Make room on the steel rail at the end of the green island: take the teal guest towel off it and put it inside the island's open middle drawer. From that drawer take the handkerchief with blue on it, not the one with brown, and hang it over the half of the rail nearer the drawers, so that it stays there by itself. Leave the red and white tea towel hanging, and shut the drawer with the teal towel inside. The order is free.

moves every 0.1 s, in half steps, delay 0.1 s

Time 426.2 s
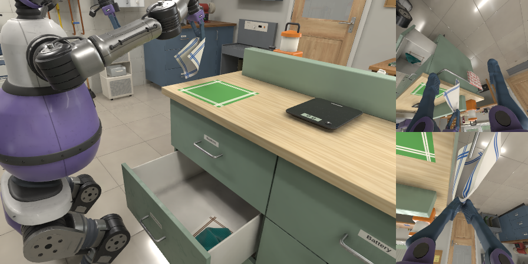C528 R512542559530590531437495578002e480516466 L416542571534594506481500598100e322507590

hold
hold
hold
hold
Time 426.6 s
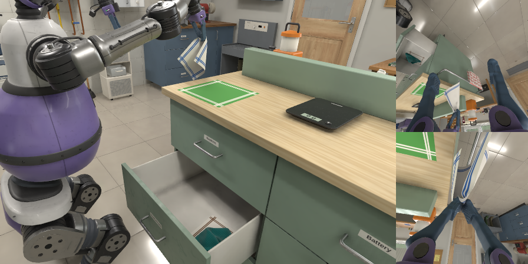C528 R512542559531590531437495578002e480516467 L416542571534594506481500598100e322507590

hold
hold
hold
hold
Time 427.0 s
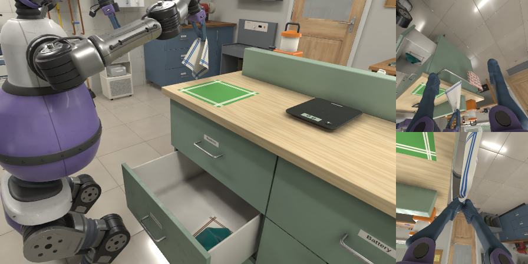C528 R512542559531590531437495578002e480516467 L416542571534594506481500598100e322507590

hold
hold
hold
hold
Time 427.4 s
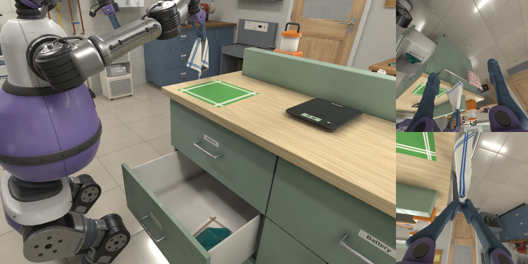C528 R512542559531590531437495578002e480516467 L416542571534594506481500598100e322507590

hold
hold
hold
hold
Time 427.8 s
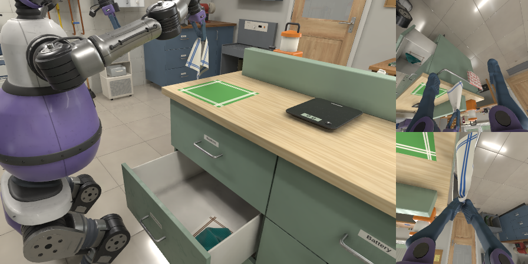C528 R512542559531590531437495578002e480516467 L416542571534594506481500598100e322507590

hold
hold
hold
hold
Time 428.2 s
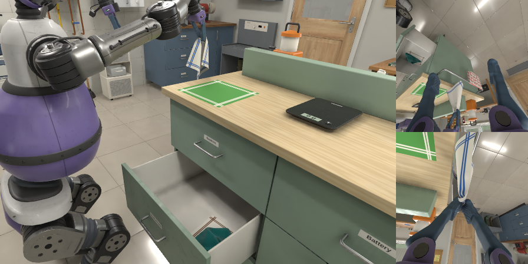C528 R512542559531590531437495578002e480516467 L416542571534594506481500598100e322507590

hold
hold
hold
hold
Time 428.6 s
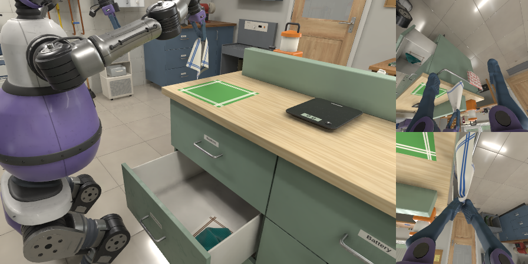C528 R512542559531590531437495578002e480516467 L416542571534594506481500598100e322507590

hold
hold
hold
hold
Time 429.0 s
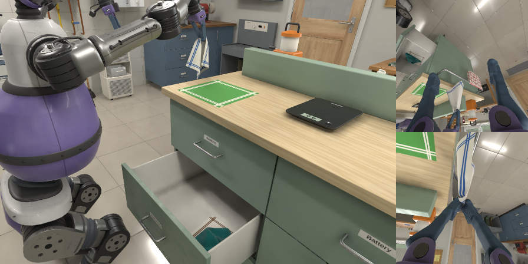C528 R512542559531590531437495578002e480516467 L416542571534594506481500598100e322507590

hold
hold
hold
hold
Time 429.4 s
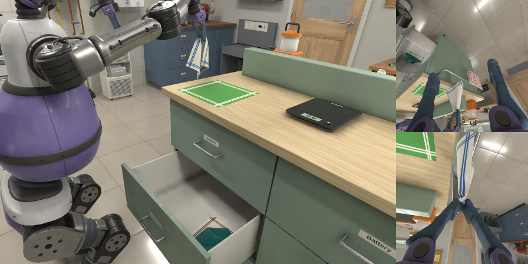C528 R512542559531590531437495578002e480516467 L416542571534594506481500598100e322507590

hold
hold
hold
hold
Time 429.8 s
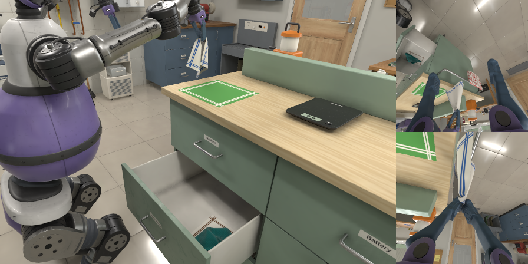C528 R512542559531590531437495578002e480516467 L416542571534594506481500598100e322507590

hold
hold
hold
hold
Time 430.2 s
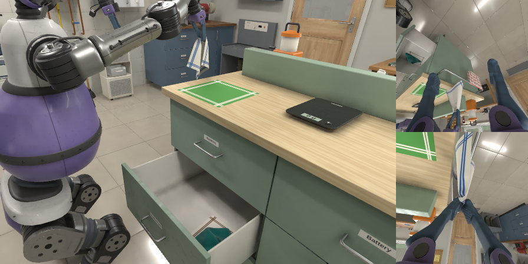C528 R512542559531590531437495578002e480516467 L416542571534594506481500598100e322507590

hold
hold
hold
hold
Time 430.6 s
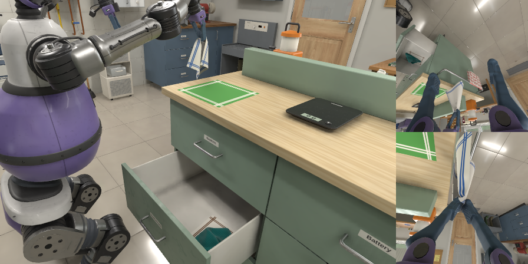C528 R512542559531590531437495578002e480516467 L416542571534594506481500598100e322507590

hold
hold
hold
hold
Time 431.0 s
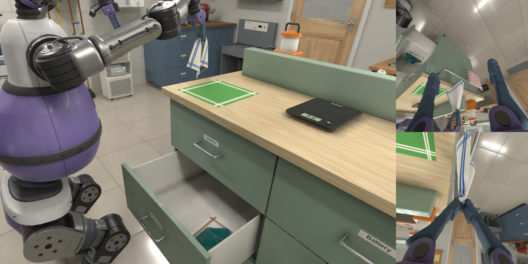C528 R512542559531590531437495578002e480516467 L416542571534594506481500598100e322507590

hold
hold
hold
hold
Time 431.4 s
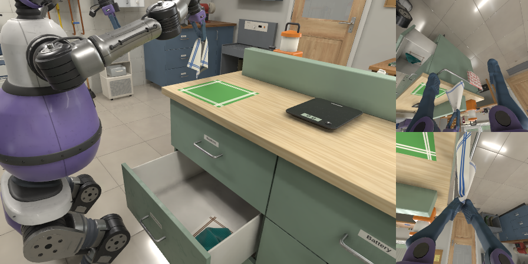C528 R512542559531590531437495578002e480516467 L416542571534594506481500598100e322507590

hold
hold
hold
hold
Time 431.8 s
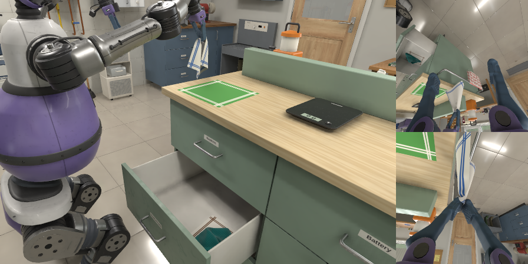C528 R512542559531590531437495578002e480516467 L416542571534594506481500598100e322507590

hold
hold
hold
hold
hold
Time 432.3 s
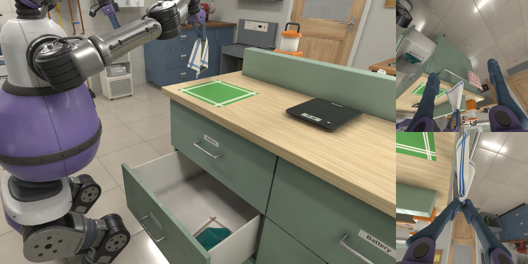C528 R512542559531590531437495578002e480516467 L416542571534594506481500598100e322507590

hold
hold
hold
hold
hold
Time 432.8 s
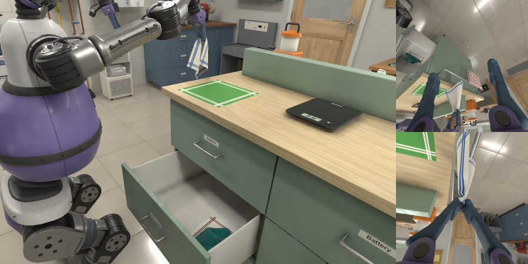C528 R512542559531590531437495578002e480516467 L416542571534594506481500598100e322507590

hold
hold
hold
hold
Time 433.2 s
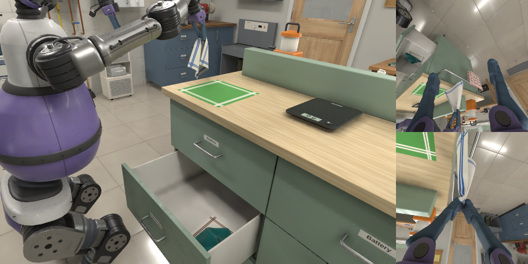C528 R512542559531590531437495578002e480516467 L416542571534594506481500598100e322507590

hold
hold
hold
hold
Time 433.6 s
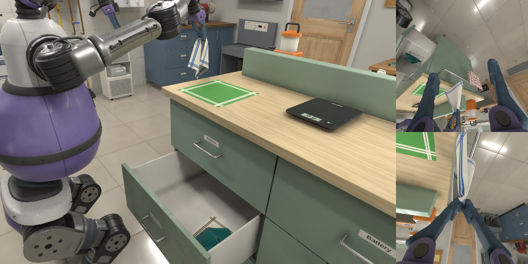C528 R512542559531590531437495578002e480516467 L416542571534594506481500598100e322507590

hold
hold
R509502489
R520504475
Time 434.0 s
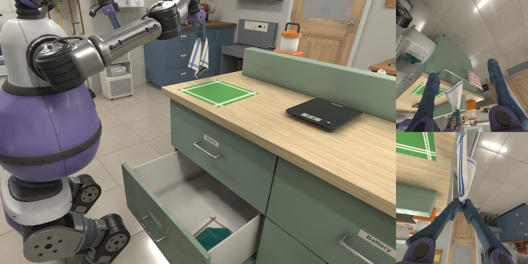C528 R512542559531590531437495578002e480516467 L416542571534594506481500598100e322507590

R524504469
R522506473e520498471
R519514477
R515524481
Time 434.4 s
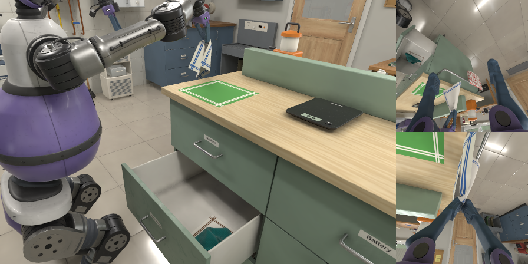C528 R517543553531590531437495578002e485516461 L416542571534594506481500598100e322507590

R509536489
R502542498
R498544504
R494544508
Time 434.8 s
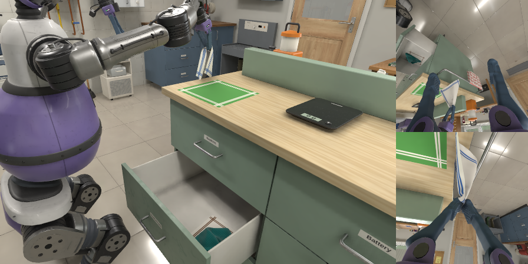C528 R519551551531590531437495578002e488520457 L416542571534594506481500598100e322507590

R489538513
R485530519
R481526523
R480524525
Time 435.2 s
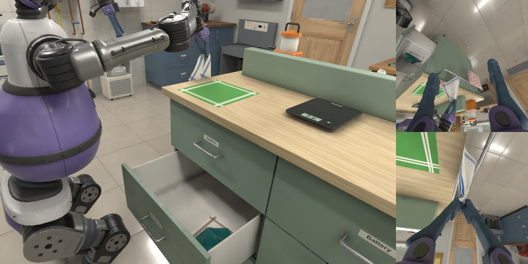C528 R516559554531590531437495578002e488524459 L416542571534594506481500598100e322507590

R480524525
R481522523
R489514513
hold
